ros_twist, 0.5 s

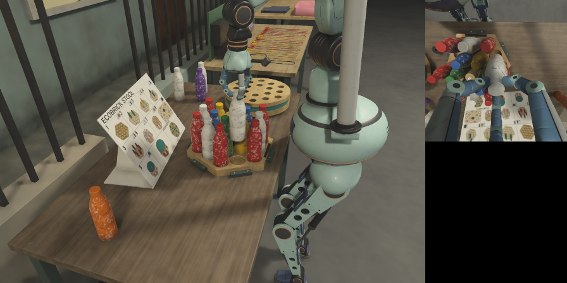R 256 188 299, 0 0 -100, 50 87 0, 24, tips 0 -20 145, 18 10 145, -16 10 145. Base. Camera 6 1114 724, 29 -79 -54, -94 -33 -4

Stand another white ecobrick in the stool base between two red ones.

twist: {linear: {x: 0.000, y: 0.000, z: -0.173}, angular: {x: 0.00, y: 0.00, z: 0.00}}
gripper: {position: 0.009}
thumb: {thumb_x: 0.000, thumb_y: 0.000, thumb_z: 0.000}
index: {index_x: 0.000, index_y: 0.000, index_z: 0.000}
middle: {middle_x: 0.000, middle_y: 0.000, middle_z: 0.000}
cmd_vel: {linear: {x: 0.000, y: 0.000}, angular: {z: 0.000}}
